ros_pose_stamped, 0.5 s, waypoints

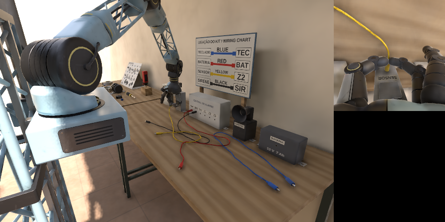R 651 554 50, 2 17 -98, -15 97 17, 0, tips 0 -13 159, 30 94 176, 0 7 161, -30 95 176. Camera 77 -540 451, 41 85 -34, 89 -45 -5
pose: {position: {x: 0.6505, y: 0.5543, z: 0.0496}, orientation: {x: -0.076, y: 0.993, z: 0.087, w: 0.015}}
gripper: {position: 0.0000}
thumb: {thumb_x: 0.0000, thumb_y: -0.0135, thumb_z: 0.1589}
index: {index_x: 0.0303, index_y: 0.0945, index_z: 0.1761}
middle: {middle_x: 0.0000, middle_y: 0.0072, middle_z: 0.1610}
ring: {ring_x: -0.0303, ring_y: 0.0947, ring_z: 0.1765}

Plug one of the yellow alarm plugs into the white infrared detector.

pose: {position: {x: 0.6625, y: 0.5549, z: 0.0536}, orientation: {x: -0.076, y: 0.993, z: 0.088, w: 0.019}}
thumb: {thumb_x: 0.0000, thumb_y: 0.0027, thumb_z: 0.1476}
index: {index_x: 0.0303, index_y: 0.0946, index_z: 0.1760}
middle: {middle_x: 0.0000, middle_y: -0.0187, middle_z: 0.1419}
ring: {ring_x: -0.0303, ring_y: 0.0945, ring_z: 0.1766}
